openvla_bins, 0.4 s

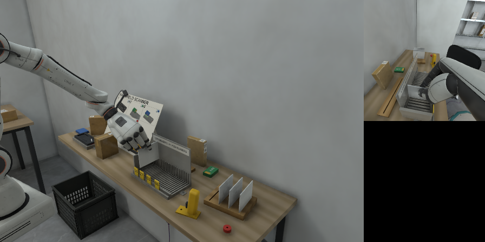R -152 110 1143, 45 71 55, 57 25 -78, 0, tips 22 55 176, 24 74 178, 9 64 89, -14 61 80, -31 59 72. Base. Camera 643, -3 -94 -35

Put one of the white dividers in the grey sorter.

130 134 132 128 128 128 0 128 128 128 128 128 128 128 128 128 128 128 128 128 128 128 128 128 128
